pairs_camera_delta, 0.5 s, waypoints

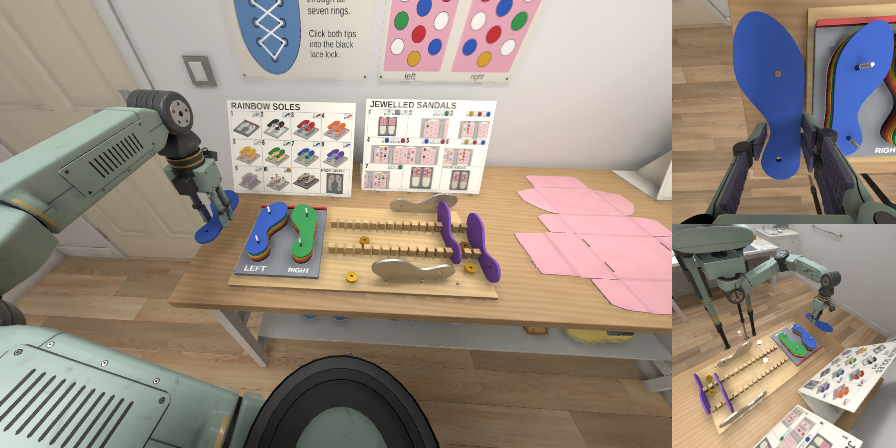R -301 -20 562, 0 70 71, 99 7 -7, 43. Base. Head 3 45. Camera 496, 0 -71 -71

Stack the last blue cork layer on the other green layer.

position x=+206 y=-2 z=-9 rotation rx=-0.2 ry=-1.7 rz=-1.9 grip=-10 | base forward=+0 left=+0 turn_left=+0.0
